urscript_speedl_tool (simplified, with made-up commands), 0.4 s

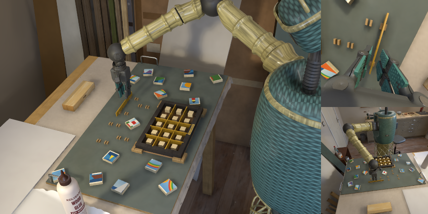R -260 1068 1438, 1 100 -1, -92 1 39, 22. Base. Camera 2073, -5 63 77, 100 8 0

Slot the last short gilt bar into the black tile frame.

speedl(in_tool([-0.002, 0.008, -0.001, 0.00, 0.00, -0.05]), a=5)
rq_move(205)
set_base([0.000, 0.000, 0.000])
